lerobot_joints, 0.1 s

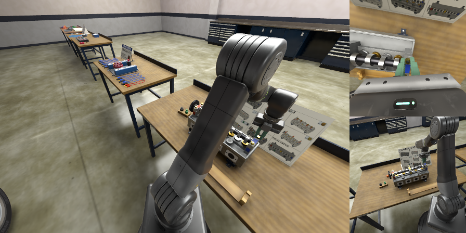R joints 52 35 78 0 66 167, 330 -449 199, 0 0 -100, -62 -78 0, 13. Torso joints 453. Base. Camera -85 -4 703, 75 -1 -66, -2 -100 0
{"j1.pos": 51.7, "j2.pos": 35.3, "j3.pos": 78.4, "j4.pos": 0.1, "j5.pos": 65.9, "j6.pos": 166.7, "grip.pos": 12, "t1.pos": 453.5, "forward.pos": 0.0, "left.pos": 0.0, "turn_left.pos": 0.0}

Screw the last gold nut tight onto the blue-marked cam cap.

{"j1.pos": 51.7, "j2.pos": 35.4, "j3.pos": 78.4, "j4.pos": 0.1, "j5.pos": 65.9, "j6.pos": 170.4, "grip.pos": 0, "t1.pos": 453.4, "forward.pos": 0.0, "left.pos": 0.0, "turn_left.pos": 0.0}
